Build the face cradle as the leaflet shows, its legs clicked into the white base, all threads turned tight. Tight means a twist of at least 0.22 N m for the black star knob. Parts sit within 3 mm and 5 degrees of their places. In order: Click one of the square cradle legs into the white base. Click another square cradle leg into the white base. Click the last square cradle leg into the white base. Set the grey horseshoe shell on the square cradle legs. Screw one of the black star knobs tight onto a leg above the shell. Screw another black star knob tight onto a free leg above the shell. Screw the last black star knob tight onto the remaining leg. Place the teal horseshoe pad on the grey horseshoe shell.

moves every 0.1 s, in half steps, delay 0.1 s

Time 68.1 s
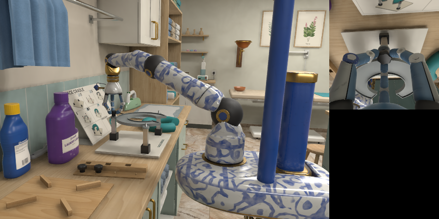C511 R436572583500600500569500573026t500480646i519511646m481511646e491512523

R501504497500618500500e489508488
R501506497500618500500
R499506498500610500500
R499504498500570500500
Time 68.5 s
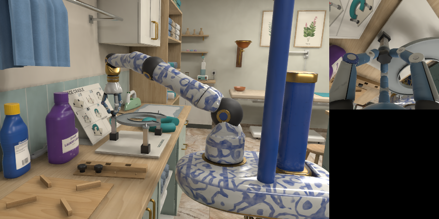C511 R436572583500600500600500496026t500479646i519510646m482511646e490513522

hold
hold
hold
Rt500508497i490495496m509493496
R500506496500496500500t500501500i499500500m501500500
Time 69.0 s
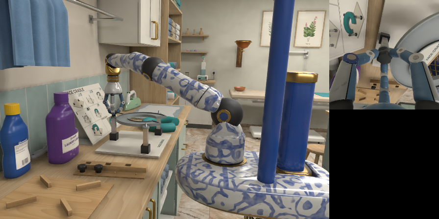C511 R436572584500600501590500456026t500479646i519510646m481511646e489513521

R500506496500490500500t500499500i501500500m499500500
R499506498497478499500t500499500i501501500m499501500
R499504498499440498500t500499500i501501500m498501500
R500500500500402500500t500498499i501501499m497502500
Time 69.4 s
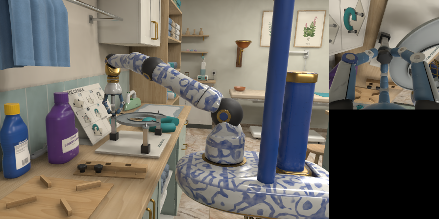C511 R437572583500600500595500468031t500477647i521512647m480512646e489513521

R499498498500384500500t500497499i502501499m497502500
R500498500500380500500m499501500
R501498502500380500500t500499500i502500500
R500498500500380500500t500499500i501500500
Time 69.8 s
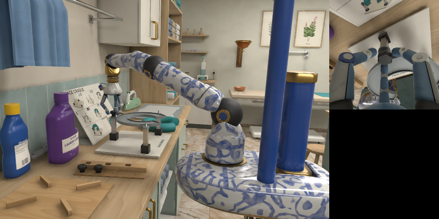C511 R436572583500600500587500550037t500474646i523513646m478513646e491512522

R500498500500380500500m499500500
R500500500500380500500e505496504
R500500500500380500500i500501501
R500498500500380500500
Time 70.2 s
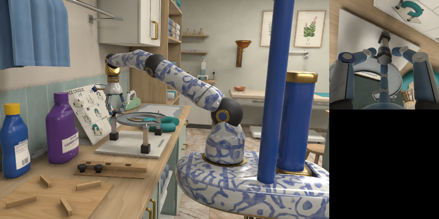C511 R436572583500600500527500596038t500473646i524513646m477513646e492510523

R500498500499380498500
R501498502499382498500
R501500502500382500500
R502500499500382500500
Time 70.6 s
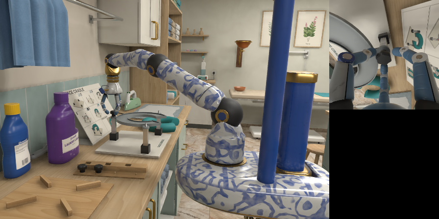C511 R436572583500600500434500575038t500473646i524514647m477513646e494510525

R502500499500380500500
R500498500500380500500
R500498500500380500500
R500498500500380500500e502502504
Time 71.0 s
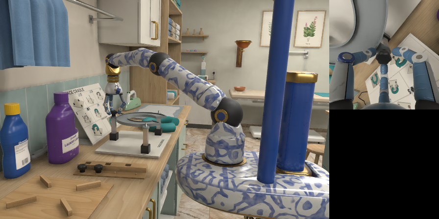C511 R436572583500600500400500497038t500473646i524514647m477513646e496508527

R500500500502382499500
R500500500502380499500
R500498500499380498500
R500498500499380498500
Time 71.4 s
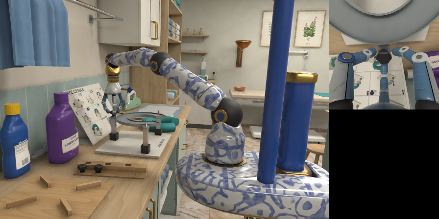C511 R436572583500600500439500421038t500473646i524514647m477513646e497508528

R500500500500382500500
R500498500500382500500
R500498500500380500500
R501500502500388500500t500502501i497498500m501499501
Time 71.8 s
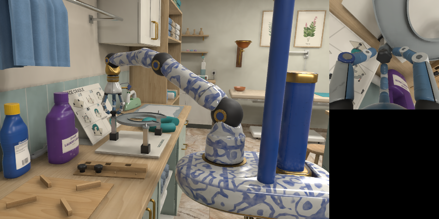C511 R436572583500600500511500401038t500473646i524514647m477513646e498509530

R502500499500430500500t500504501i496497500m503498501
R502500499500474500500t500504500i495497500m504498500
Rt500506500i495497500m505497500
Rt500501500i495497500m505497500
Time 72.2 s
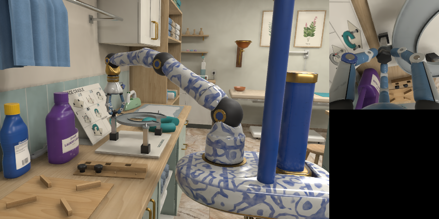C511 R436572583500600500561500420031t500476647i520512647m479512647e499509532

Rt500501499i498499499m502499499
Rt500507496i491495495m509495495
Rt500514494i483491491m516491491
R500498500501508502500t500517492i479488488m521488488
R500498500501550502500m520489489
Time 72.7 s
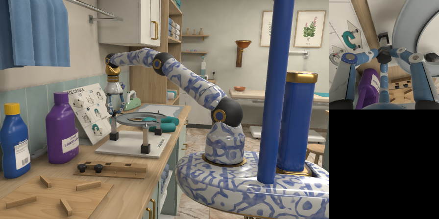C511 R437572583500600500560500420028t500478646i519511647m481511646e500508532

R500498500500594500500t500516493
R500498500500616500500m519488489
R500498500500620500500
R499498498500622500500
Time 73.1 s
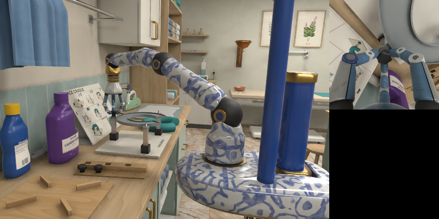C511 R436572583500600500508500400027t500479646i519510646m482511646e499508530

R500498500500622500500
R500498500501620502500
R499498498501620502500
R499498498500622500500
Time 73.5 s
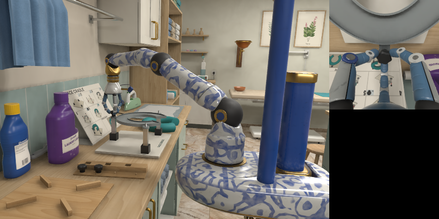C511 R436572583500600500427500431027t500479646i519510646m482511646e497508529

R499498498498622501500
R500498500498620501500
R500498500500620500500e488506486
R499500498500620500500
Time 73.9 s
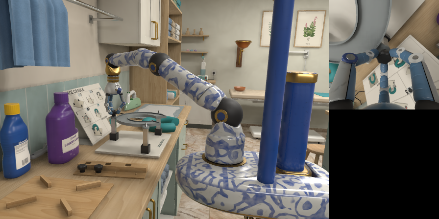C511 R436572583500600500401500514026t500478646i519510646m482511646e496509527

R499500498500620500500
R499500498500622500500
R499500498500622500500
R499500498500620500500
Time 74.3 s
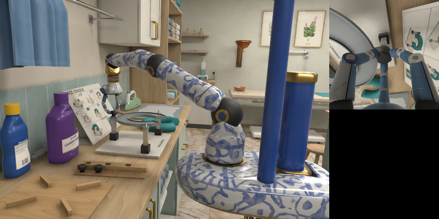C511 R436572583500600500448500586026t500478646i518510646m482511646e493510525

R499500498500620500500
R499500498500622500500
R499500498500620500500
R499500498500620500500
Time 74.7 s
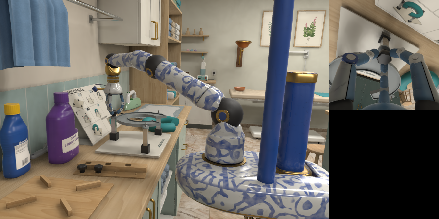C511 R437572583500600500524500597026t500479646i518511646m482511646e492511524

R499500498500622500500
R499500498502622499500
R499500498502620499500
R499500498500620500500
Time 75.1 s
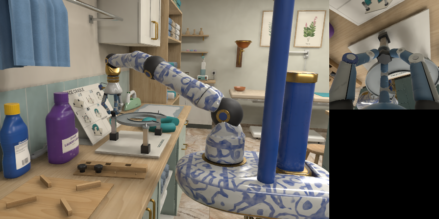C511 R437572583500600500595500532026t500479646i519511646m482511646e491512523

R499500498500612500500t500515493i479489489m518486489e491510491
R499500498500572500500
R499500498500528500500
hold
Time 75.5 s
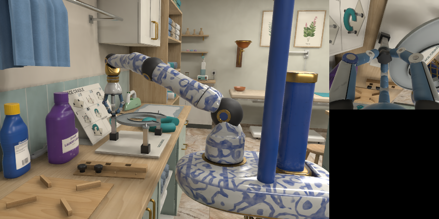C511 R436572583500600500592500460026t500479646i519511646m482511646e489514521

hold
R499500498500496500500t500511495i484492492m514490492
R499500498500494500500t500504499i494497498m505496498
R499500498498488501500t500499500i501500500m499500500
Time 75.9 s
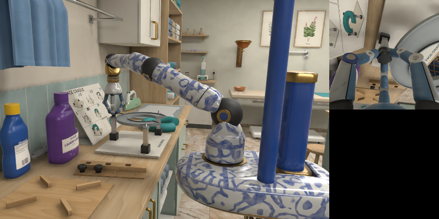C511 R437572583500600500590500457026t500479646i519511646m482511646e489514521

R499500498498476501500t500499500i501500500m499501500
R499500498500438500500t500498500i501500500m498501500
R499500498500402500500t500498500i501500500m498501500
R500500500500384500500t500497500i502500500m497502500
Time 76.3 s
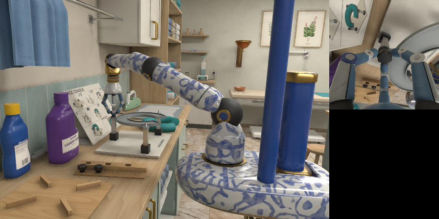C511 R436572583500600500598500479032t500476647i521513647m480512646e489513522

R501500502500380500500i502500499
R503500501500380500500
R503498501500380500500
R500498500500382500500m499500500
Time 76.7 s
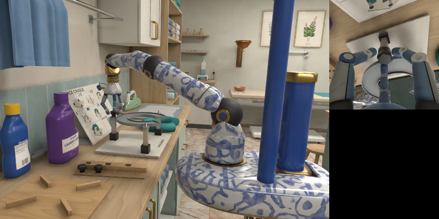C511 R436572583500600500579500561037t500474647i523513646m477513647e491512523

R500500500500382500500t500499500
R500500500500380500500
R500498500500380500500e505500504
R501498502500380500500
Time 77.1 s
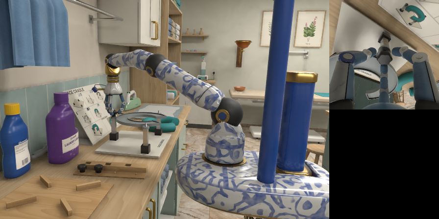C511 R436572583500600500514500599038t500473647i524513646m477513647e493510524

R501500502500382500500
R501500502500382500500
R500500500499382498500
R500498500499380498500
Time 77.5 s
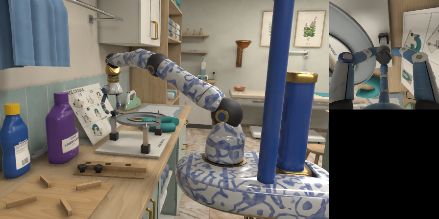C511 R436572583500600500425500566038t500473647i524513646m476513647e494510525

R500500500500380500500
R502500499500380500500
R500498500500380500500
R500498500500382500500
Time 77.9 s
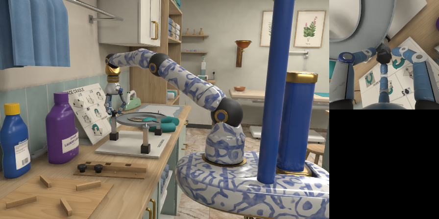C511 R436572583500600500400500495038t500473647i524513646m476513647e496509528

R500500500500382500500
R500500500500382500500
R500500500502380499500
R500498500500380500500
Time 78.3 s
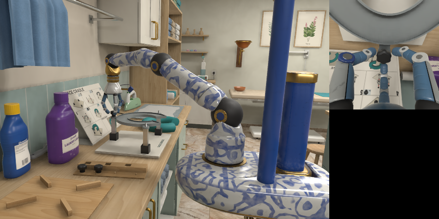C511 R436572583500600499449500414038t500473647i524513646m476513647e498509530

R502498499500382500500
R501500502500382500500e505496502
R500500500500388500500t500503500i498499500m502499500
R500500500500428500500t500505500i496498500m504498500
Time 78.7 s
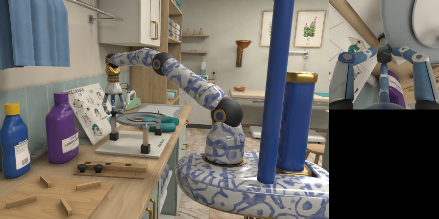C511 R436572583500600500533500406038t500473647i524513646m476513647e499508531

Rt500505500m504498500
Rt500505500i496498500m504498500
Rt500505500i496498500m501500500
R500500500500500500500t500501499i499500499m502499499
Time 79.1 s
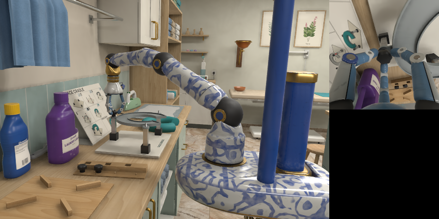C511 R436572583500600500561500421031t500477647i521512647m479512647e499508532

Rt500507497i492495496m509494496
Rt500513494i484491492m517490491
R500498500500508500500t500517492i480488489m521488488
R500498500500550500500
R499498498500594500500
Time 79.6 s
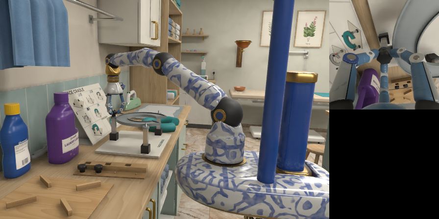C511 R436572583500600500560500420027t500479646i519511646m481511646e499508532

R501498497501616502500t500515493m519488490
R501498497500620500500i480490490
R501498497500622500500
R500498500500622500500
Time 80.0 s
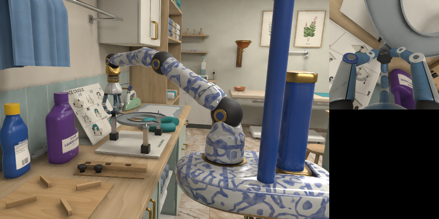C511 R436572583500600500487500401027t500479646i519510646m482511646e498508530

R499498498500622500500
R499500498498620501500
R499500498500620500500i480491490m518487490
R499498498500620500500
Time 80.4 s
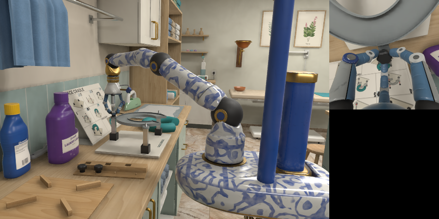C511 R437572583500600500414500448027t500479646i520510646m482511646e497509528

R499498498500620500500
R499500498501622502500
R499500498501622502500
R499500498500620500500e489508488
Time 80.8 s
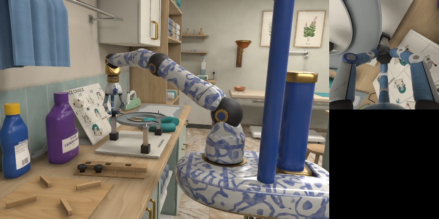C511 R437572583500600500406500534027t500479646i519510646m481510646e495509526

R499500498498620501500
R499500498500622500500
R499500498500622500500
R499500498500620500500
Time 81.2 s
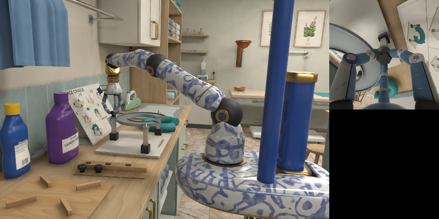C511 R437572583500600500467500595027t500479646i518511646m481511646e493510525

R500500500501620502500
R500500500501622502500
R499500498500622500500
R499500498500620500500
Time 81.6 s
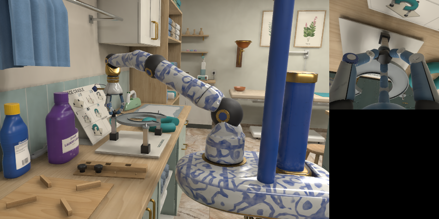C511 R436572583500600500553500585027t500479646i519511646m481511646e492511523

R499500498500620500500
R501500497500622500500
R501500497500622500500e490508490
R501500497500612500500
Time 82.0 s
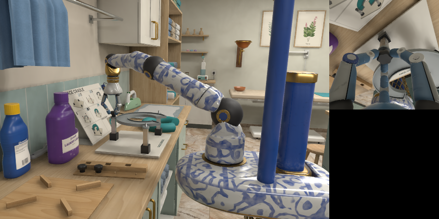C511 R436572583500600500597500523027t500480646i519511646m482511646e490512522

R499500498500572500500
hold
hold
hold
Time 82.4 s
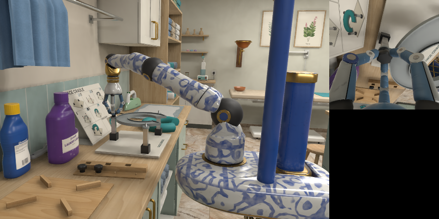C511 R436572583500600500591500459026t500479646i519510646m482511646e489514521

Rt500508497i489495496m509493496
R501500497500494500500t500499500i499500500m501500500
R501500497500488500500i501500500m499500500
R499502498500476500500t500499500i501501500m499501500
R500502500500440500500t500499500i501501500m498501500
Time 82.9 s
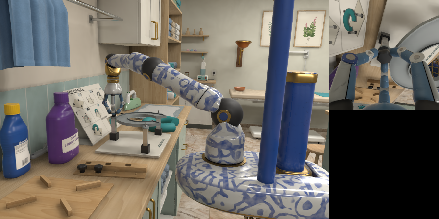C511 R436572583500600500593500462030t500477647i521511647m481511647e489513521

R500500500500402500500t500498500i501501500m497502500
R500500500500384500500t500497499i502500499
R500500500500382500500
R501498502500380500500t500499500i502500499m499501500
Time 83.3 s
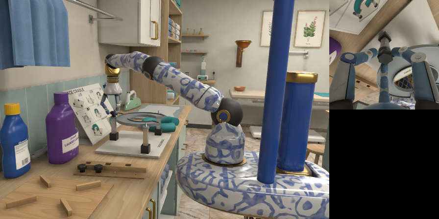C511 R436572583500600500597500523035t500475646i523513647m479513647e490512522

R501498502500380500500t500499500i501500500m498501500
R500498500500382500500i500500501
R500500500500382500500i499501501e504498503
R502500499500382500500
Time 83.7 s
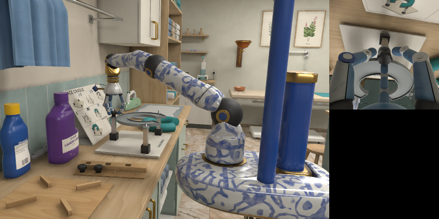C511 R436572583500600500554500584038t500474646i525513646m477514647e492511523

R502500499500380500500t500499501
R501498502500380500500
R501498502499382498500
R500498500499382498500
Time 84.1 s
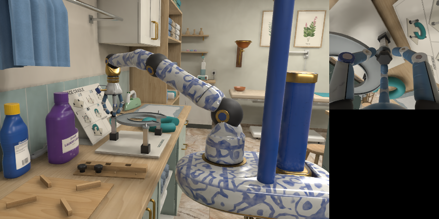C511 R436572583500600500460500591039t500472647i524514647m476514647e493510524

R500500500500382500500
R500500500500382500500
R500500500500382500500
R500498500500380500500
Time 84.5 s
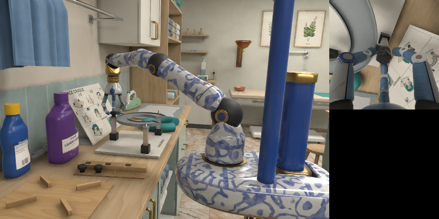C511 R436572583500600500408500538039t500472647i524514647m476514647e495509527

R500498500500380500500
R500498500502382499500
R501500502502382499500
R502500499500382500500
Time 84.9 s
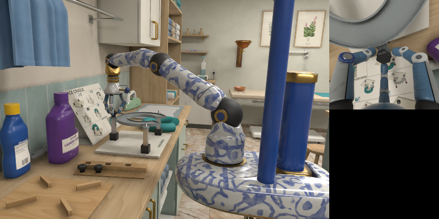C511 R436572583500600500417500444039t500472647i524514647m476514647e497509528

R502500499500382500500
R500500500500382500500e502498504
R501500502500380500500
R500500500502380499500
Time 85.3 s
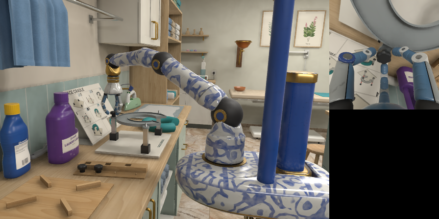C511 R436572583500600500490500401039t500472647i524514647m476514647e498508530

R500498500502390499500t500504500i497498500m503498500
R500498500500430500500t500506500i495497500m504497500
R500500500500474500500t500506500m504497500
R500500500500496500500t500506500i495497500m505497500
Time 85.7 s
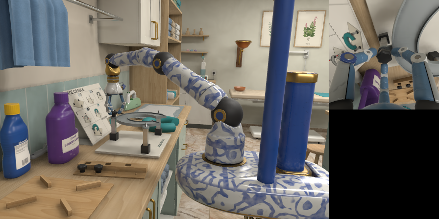C511 R436572583500600500557500418036t500474647i522513647m478513647e499508531

Rt500502499i499499499m501499499
R500500500t500507497i491495496m508495496
Rt500513494i483490491m515491492
Rt500517492i479487488m521488489
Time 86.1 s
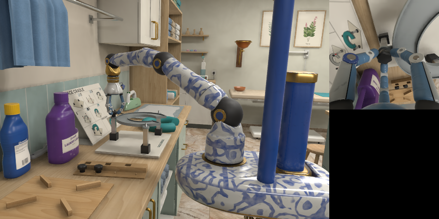C511 R436572583500600500561500421028t500478647i519511647m481511646e500508531

R500498500500508500500t500517492m520489489
R500498500500550500500
R500498500500594500500
R500498500500616500500i479489488
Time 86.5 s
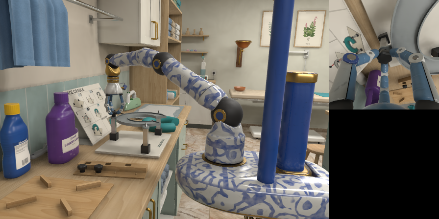C511 R436572583500600500540500408027t500479646i519510646m482511646e499508531

R499498498500620500500
R499500498501622502500
R499500498501622502500m518488490
R499498498500620500500
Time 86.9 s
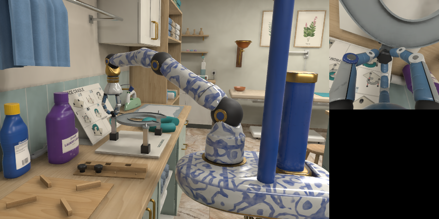C511 R436573583500600500465500407026t500479646i519510646m482511646e498508529

R500500500498620501500
R499500498498620501500
R499498498500622500500
R499500498500622500500
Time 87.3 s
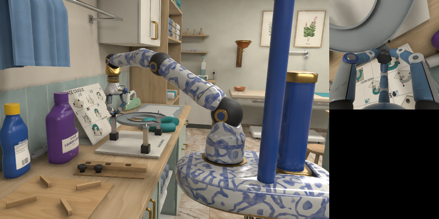C511 R437573583500600500402500479026t500479646i519510646m482511646e496509528

R499500498500620500500
R499500498500620500500e488506486
R499500498500622500500
R499500498501622502500
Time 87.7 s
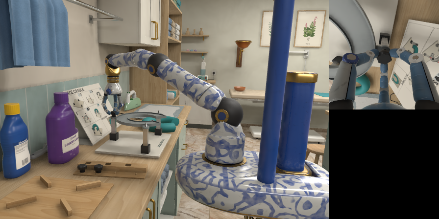C511 R437573583501600500423500563026t500479646i518511646m481511646e494510526

R499500498501620502500
R499500498500620500500
R499500498500620500500
R499500498500620500500
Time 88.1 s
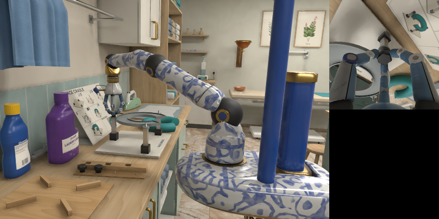C511 R437573583500600500501500600026t500479646i518511646m481511646e492510524

R499500498500622500500
R500500500501622502500
R500500500501622502500m518487489
R499500498500620500500
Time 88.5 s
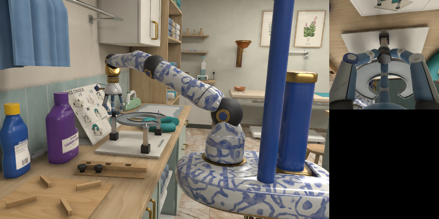C511 R436572583500600500578500562026t500480646i519511646m482511646e491511523

R499500498500620500500
R499500498500622500500e490512490
R501500497500614500500
R501500497500572500500
